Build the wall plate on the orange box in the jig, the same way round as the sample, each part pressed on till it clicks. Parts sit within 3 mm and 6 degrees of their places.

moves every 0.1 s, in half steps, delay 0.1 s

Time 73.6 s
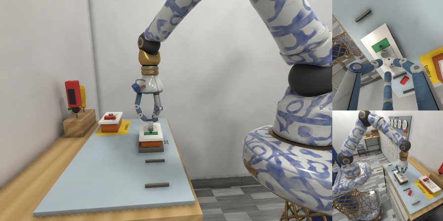C516 R489553402504600497440505580034t500476647i521513647m478513647e537452355

R492528615480494484500t500492500m493504500
R492530611484494487500
R492534601486494490500
R498534569491496494500i501500500
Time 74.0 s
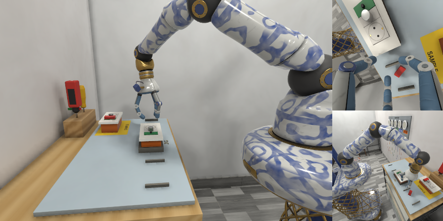C516 R487558426515597483438523575058t500463647i532519646m468519647e525469378

R500530536496498498500
R499522513
R498516504
R498508501
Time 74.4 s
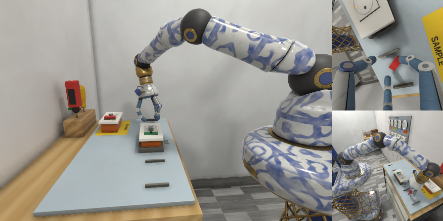C516 R487564436519596479437529573059t500462647i532519646m468519647e523479389

hold
hold
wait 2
R500508500
R497516499
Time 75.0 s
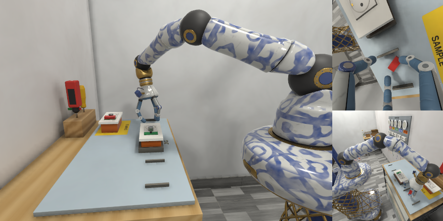C516 R486566437519596479437528573059t500462647i532519646m468519647e523480389

R497522499
R498522501
R501518502
R501514502t500503500i498499500m503498500
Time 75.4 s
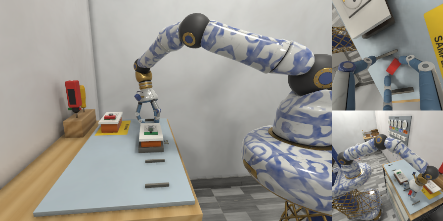C516 R486570436519596479437528573059t500462647i532519646m468519647e522482390

R500508500t500509500i493496500m507495500
R500504500t500512500i490494500m511494500
Rt500512500i490494500m511494500
Rt500512500i500501500m500501500
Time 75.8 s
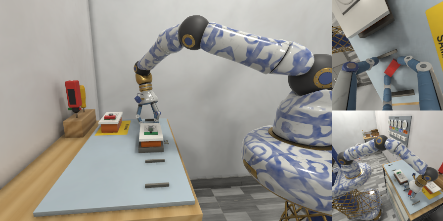C516 R486572437519596479437528573047t500470647i529516647m472515647e522483390

Rt500510500i497500499m503500499
Rt500501498i492498497m508497497
Rt500500497i488495496m513494496
hold
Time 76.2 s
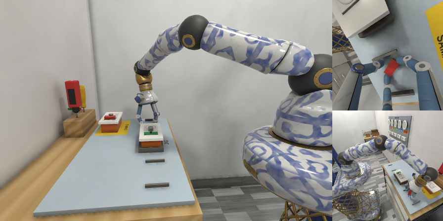C516 R486572437519596480437528573038t500482646i529515647m472515647e522483390

hold
Ri488497497
hold
hold
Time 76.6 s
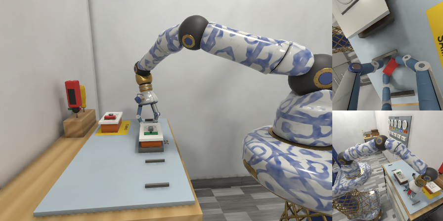C516 R486572437519596479437528573036t500481644i528512646m473511647e522483390

hold
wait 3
R501480497
R502460492500502500500
R502446474500508500500
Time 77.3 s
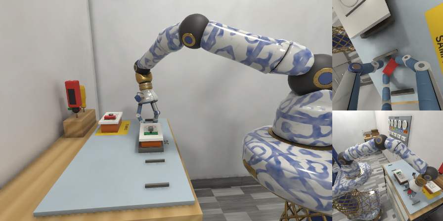C516 R486569436519596479437528573036t500481644i528512646m473511647e522482390

R502444453500514500500e508452454
R505448425500524500500e511442433
R508456406500534500500
R509462398499540498500
